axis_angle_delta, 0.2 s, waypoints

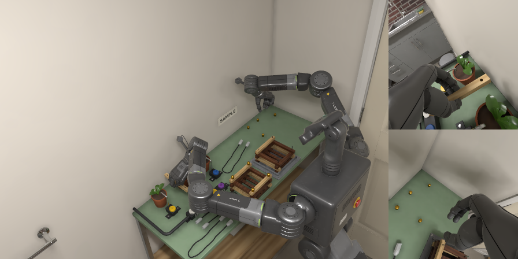R 536 -321 241, -2 2 -100, -5 -100 -2, 26, tips 15 27 125, 24 67 126, 7 68 126, -10 41 66, -21 39 59. L 605 241 112, 21 -1 -98, -5 -100 0, 12, tips 16 -34 124, 24 -61 125, 6 -60 126, -10 -41 58, -21 -40 52. Base. Camera -375 939 1391, 59 -51 -63, -71 -70 -10

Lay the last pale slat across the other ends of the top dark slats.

right position: 0.0 0.0 -0.1; gripper: 2.6; thumb: 0.0 0.0 0.0; index: 0.0 0.0 0.0; middle: 0.0 0.0 0.0; ring: 0.0 0.0 0.0; little: 0.0 0.0 -0.1
left position: -1.2 -2.5 4.8; rotation: -0.01 0.01 -1.00 4.7; gripper: 0.0; thumb: 0.1 -0.9 -0.3; index: -0.1 0.4 -0.1; middle: 0.0 0.5 -0.2; ring: 0.0 0.0 -0.1; little: 0.0 -0.1 -0.1
base: 0.0 0.0 0.0
